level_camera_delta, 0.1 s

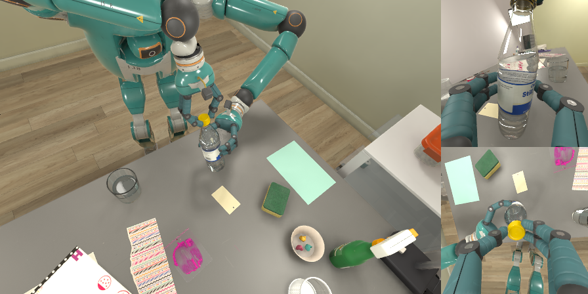R -1 444 380, 23 97 -12, -86 14 -49, 21, tips 0 -18 145, 12 19 146, -12 21 147. L 29 565 367, -44 -1 -90, -87 25 43, 52, tips 0 37 145, 12 -31 146, -12 -32 146. Camera 690, 8 84 54, 100 -9 0

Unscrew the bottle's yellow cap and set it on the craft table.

R500499500499498500485t500527487i500480493m500478491 L500500500500500500485t500482496i500513497m500513497
